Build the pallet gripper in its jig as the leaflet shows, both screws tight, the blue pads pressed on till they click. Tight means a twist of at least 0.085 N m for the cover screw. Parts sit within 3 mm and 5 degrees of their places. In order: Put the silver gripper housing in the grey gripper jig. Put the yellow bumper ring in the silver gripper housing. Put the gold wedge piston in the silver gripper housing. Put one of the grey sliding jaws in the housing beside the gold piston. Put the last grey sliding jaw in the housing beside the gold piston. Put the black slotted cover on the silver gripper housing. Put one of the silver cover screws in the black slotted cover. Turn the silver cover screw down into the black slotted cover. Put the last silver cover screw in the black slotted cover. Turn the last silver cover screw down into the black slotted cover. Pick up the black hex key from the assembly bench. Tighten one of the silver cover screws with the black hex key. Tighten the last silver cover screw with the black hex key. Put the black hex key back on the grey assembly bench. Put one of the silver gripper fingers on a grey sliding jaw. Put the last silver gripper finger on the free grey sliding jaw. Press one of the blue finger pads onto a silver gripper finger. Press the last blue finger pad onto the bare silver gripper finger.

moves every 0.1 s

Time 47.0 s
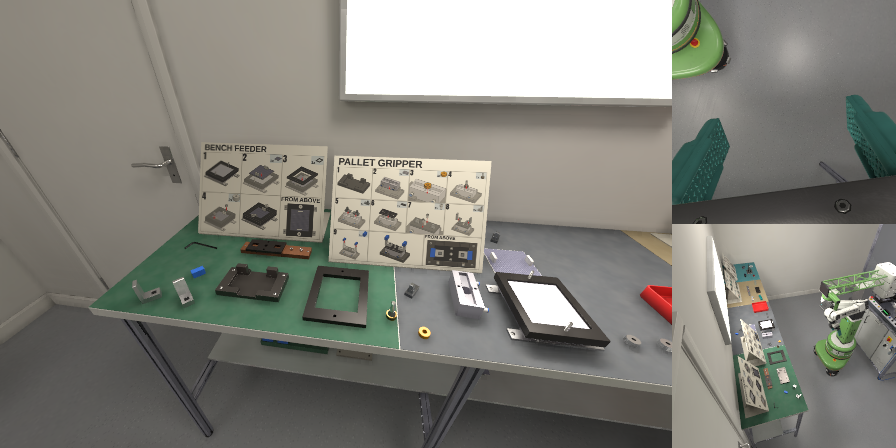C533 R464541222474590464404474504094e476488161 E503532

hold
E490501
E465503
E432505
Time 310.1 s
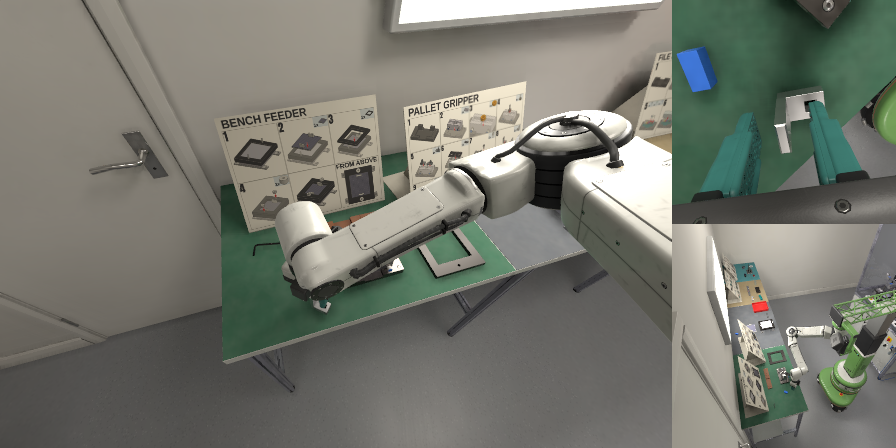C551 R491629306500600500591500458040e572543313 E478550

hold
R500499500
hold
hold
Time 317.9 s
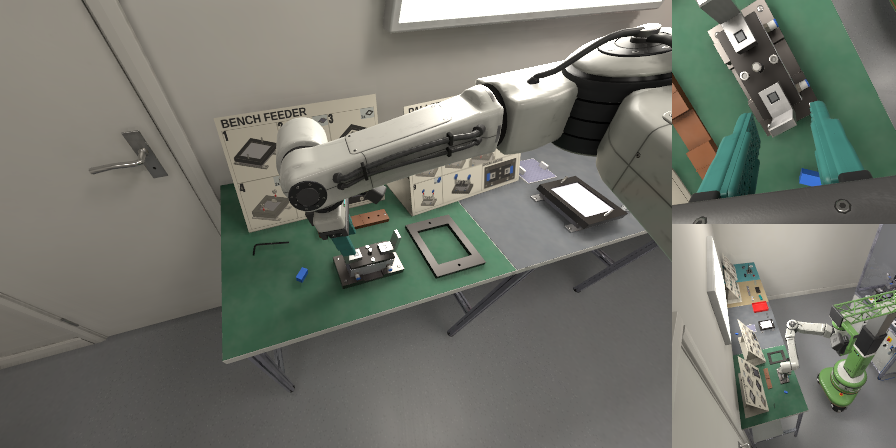C551 R508605326534594501503500400042e572524314 E478551

R476498495501469492500e462492503
R475498495502469492500e463494502
R475499495503469492500e464495500
R474497496504468493500
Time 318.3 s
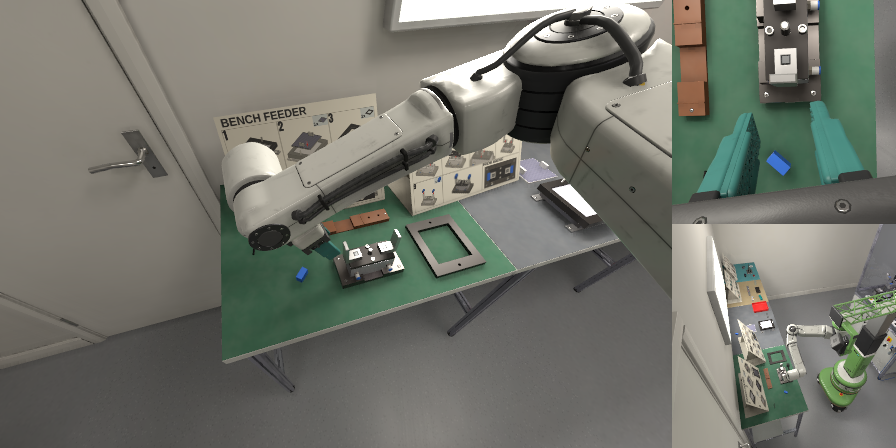C551 R499604324540590518542500409042e557521315 E478550

R474499496505468493500
R473498496506469494500
R472500495506469494500e474494497
R473505496506470495500e474495496
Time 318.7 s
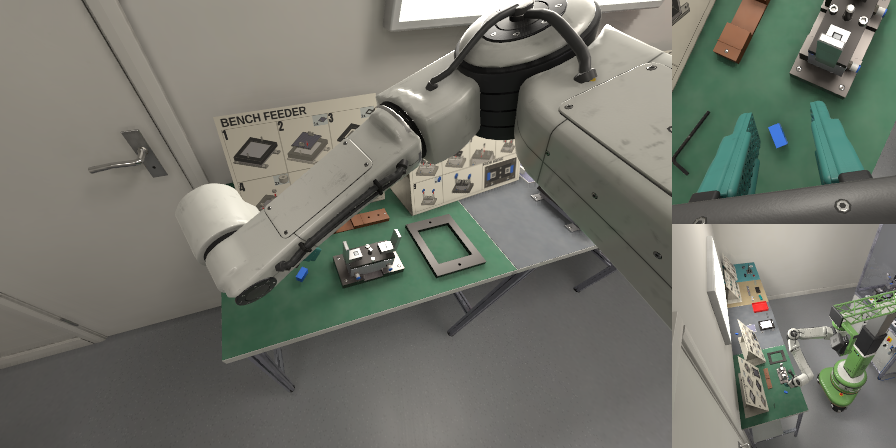C551 R486604322532583545582500442042e544519314 E478550

R479521497505476497500
R486538497504484498500
R493542499502492499500
R497537499
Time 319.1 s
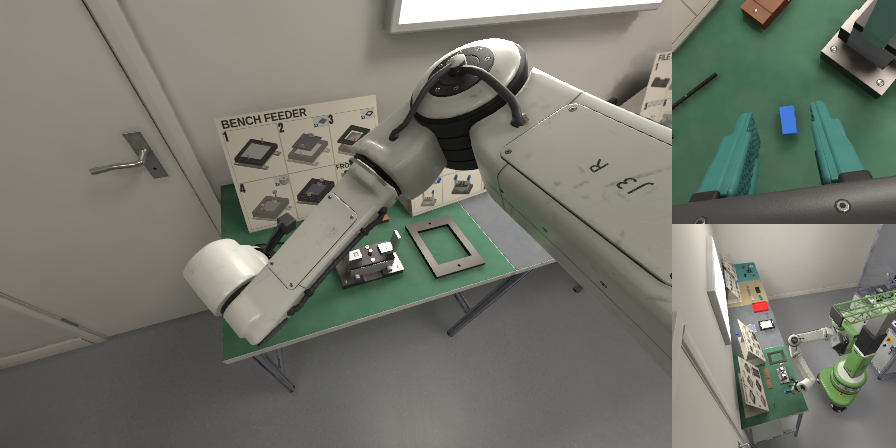C551 R481619321525580555592499460042e537527313 E478550

R500527500500500501500
R501519499
R501509500
hold
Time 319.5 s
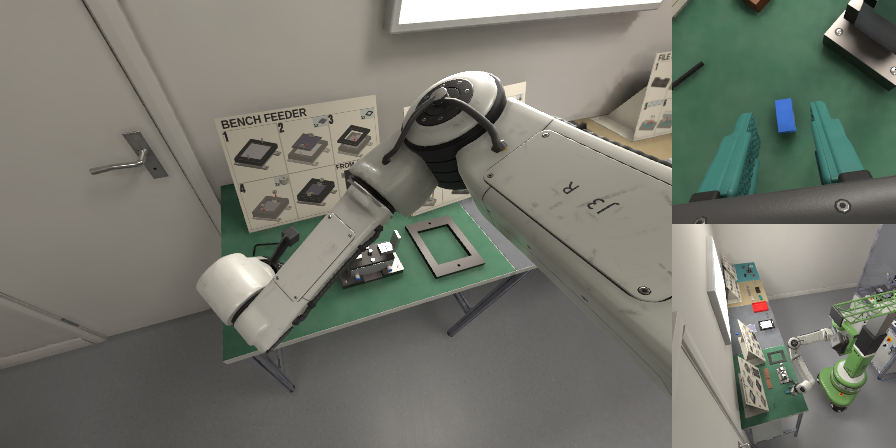C551 R481626321524580555592500460042e536533312 E478550

hold
hold
R502506506500501500500
R505513512500502500500
R505518512500502500500e500509499
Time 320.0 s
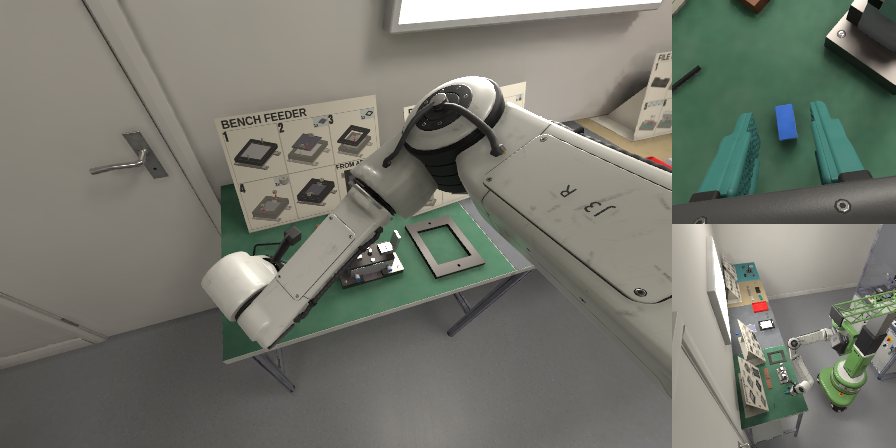C551 R482629324525580554591500459042e536535312 E478550

R503518508
R502515503
R501511501e504514499
R500505500
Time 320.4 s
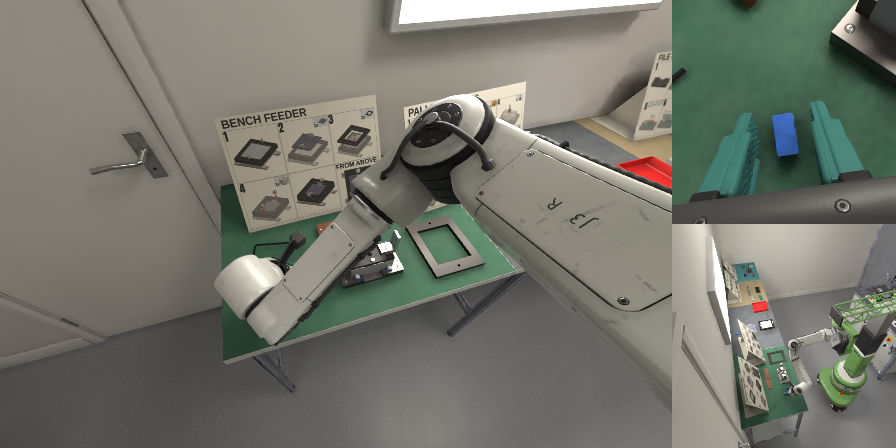C551 R483635326525580554591500458042e536540312 E478550

R500502500
hold
R500500500500500500460
R500500500500500500460
R500499500500500500460
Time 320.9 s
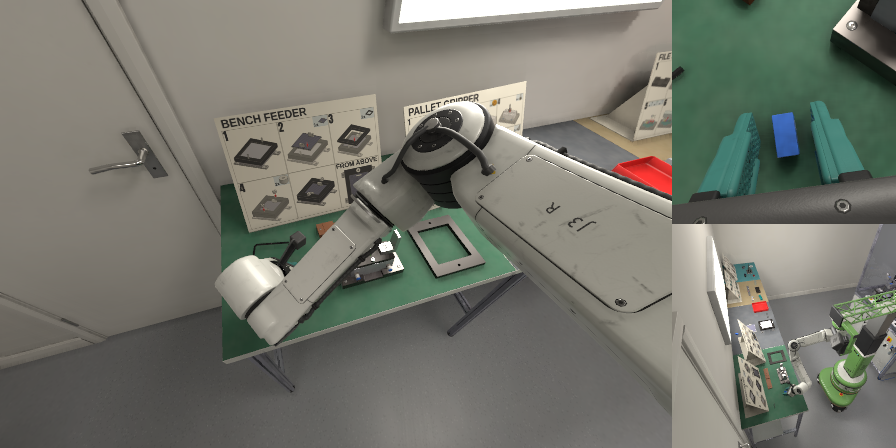C551 R483635326525580554591500458042e537541311 E478550

hold
R500499500500500500466
hold
hold
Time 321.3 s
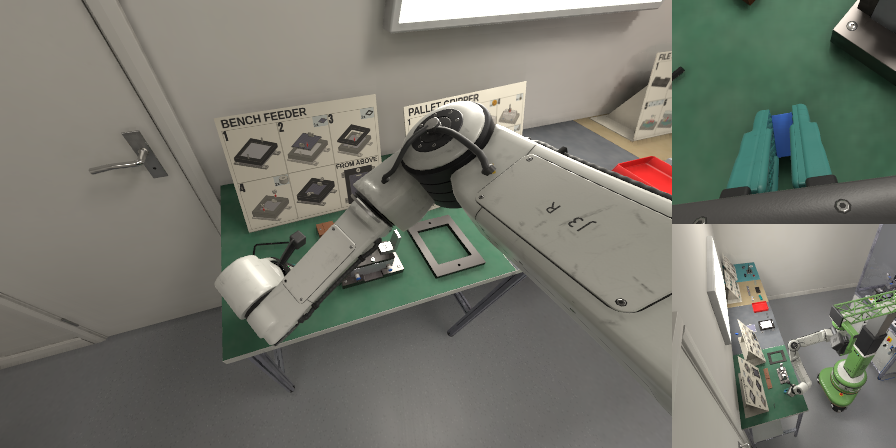C551 R483635326525580554591500458015e537540311 E478550

hold
hold
hold
R500488499
R500474499
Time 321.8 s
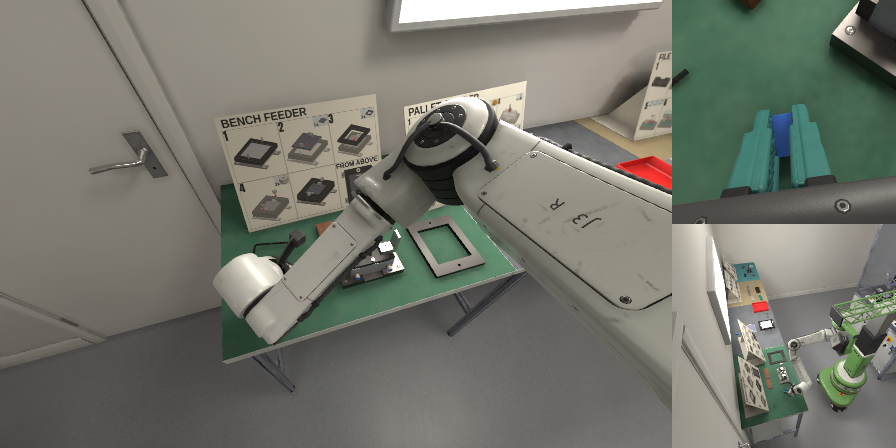C551 R482632326525580554591500458015e537539312 E478550

R501462500
R501456501
R501454500e507468504
R502455499500499500500e509465503
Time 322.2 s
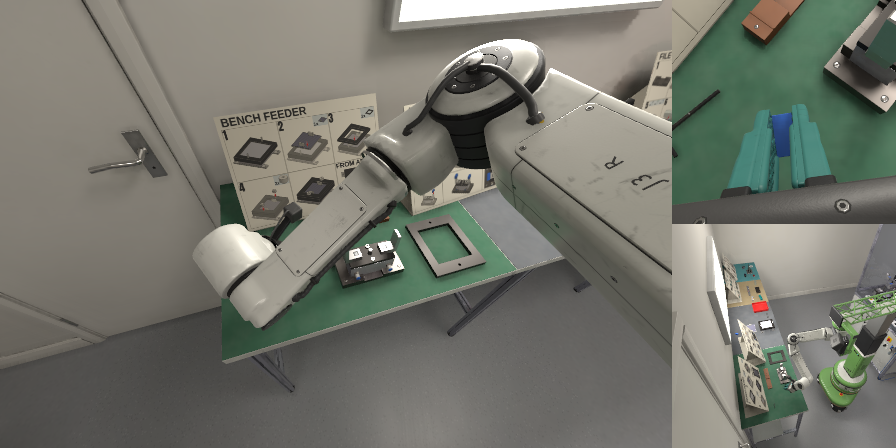C551 R483613326525580554591500459015e541527314 E478550

R510460497500492500500
R519468495500484500500
R527483492500477500500
R531494490500473500500
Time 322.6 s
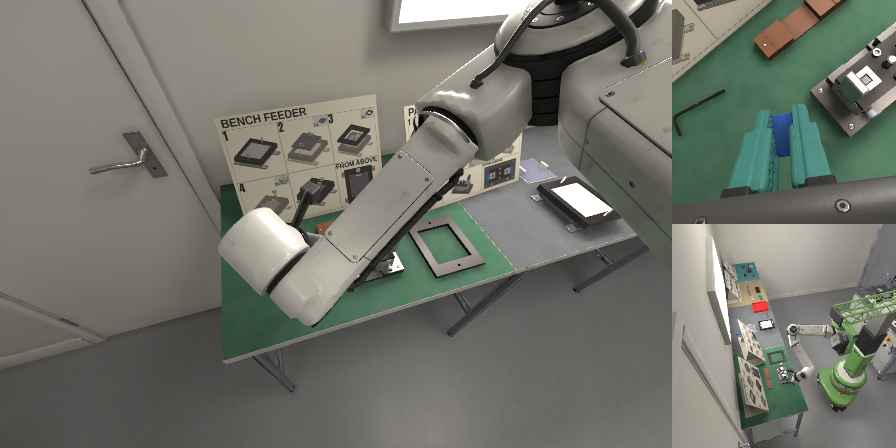C551 R491602323510580559599500483015e553515315 E478550

R533500489500472500500
R531500489500473500500
R526500490500477500500e550495493
R521501492500482500500e546505492
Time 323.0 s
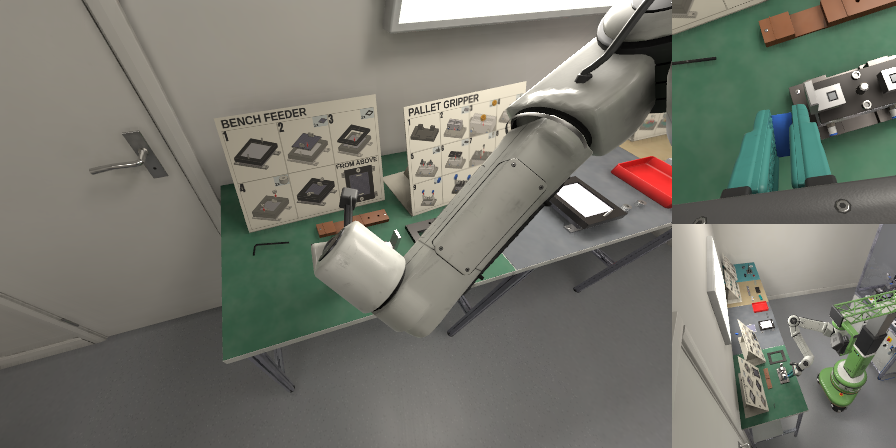C551 R504603319488580559598500520015e575511313 E478550

R514503494500488500500e534508494
R509505497500492500500
R504503499
hold
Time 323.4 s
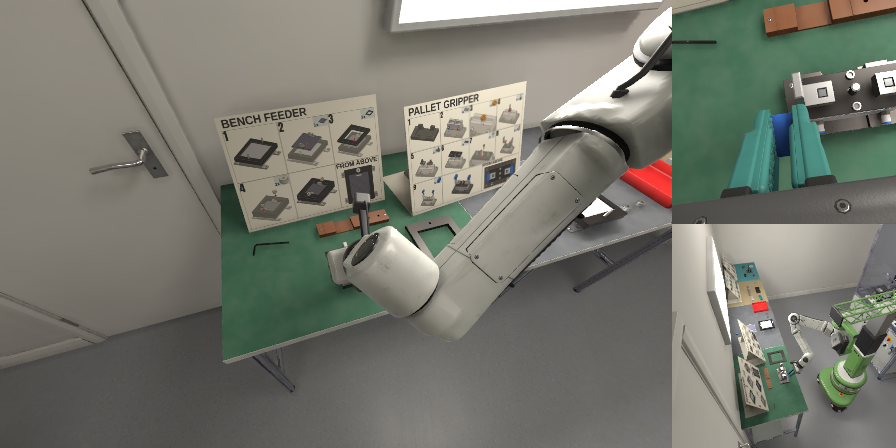C551 R507604318482580557596500530015e585513311 E478550

hold
R500500510
R501500520
R501500525
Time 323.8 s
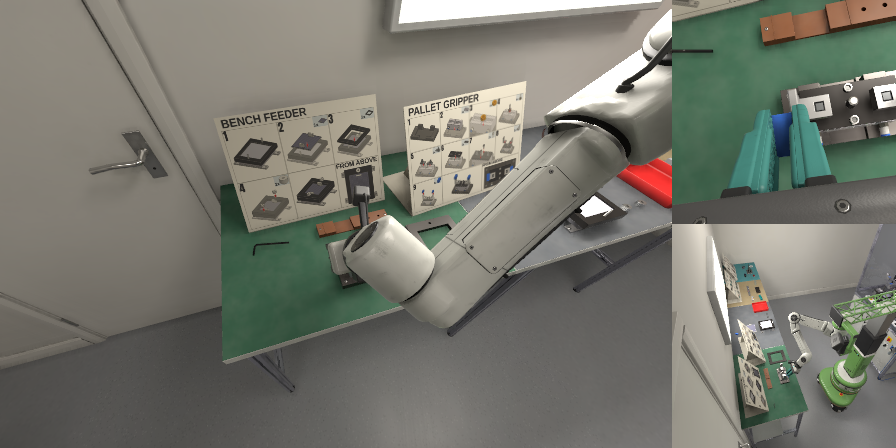C551 R507604323483580557596500529015e586512311 E478550

R501500524e509503497
R500502517e510511498
R501505509e509514499
R500506503e504512500
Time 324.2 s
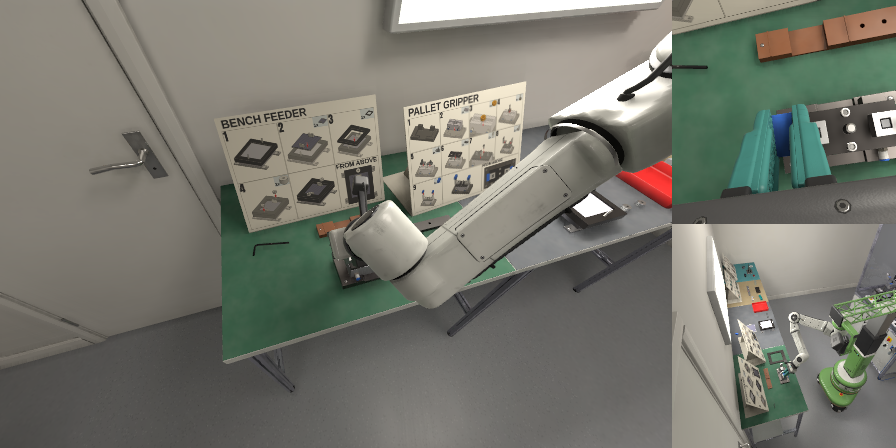C551 R507606329483580557596500529015e589516310 E478550

R500507501
R501507500
R503509500
R502509500
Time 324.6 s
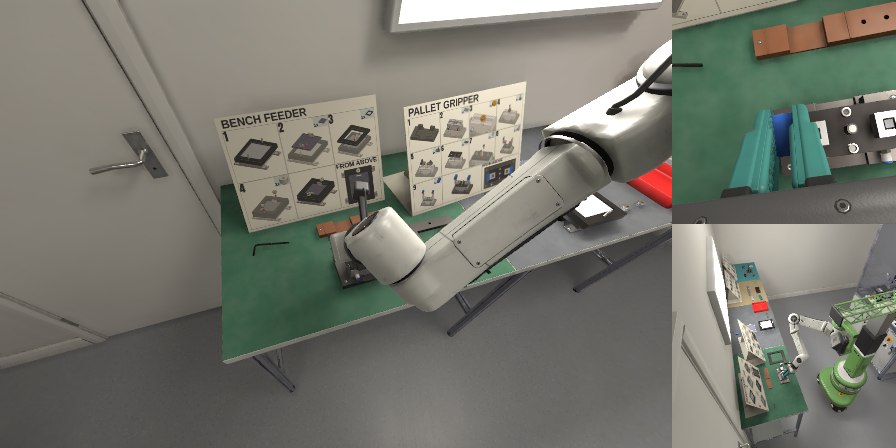C551 R508609329483580557596500529015e590519310 E478550

R501508500
R500506500
hold
hold
R501503501
